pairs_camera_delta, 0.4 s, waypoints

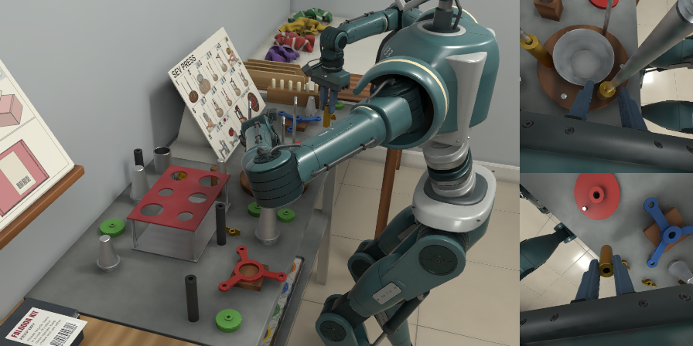R 202 -195 1678, -2 85 53, -68 -39 62, 20. L 52 -12 1425, 27 39 88, 89 25 -38, 37. Base. Camera 828, 1 -85 -53

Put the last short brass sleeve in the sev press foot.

R: position x=-14 y=-57 z=-65 rotation rx=+0.1 ry=+0.1 rz=+0.0 grip=-6 | L: position x=-14 y=-26 z=-45 rotation rx=-1.1 ry=-1.6 rz=-0.4 grip=+44 | base forward=+0 left=+0 turn_left=+0.0
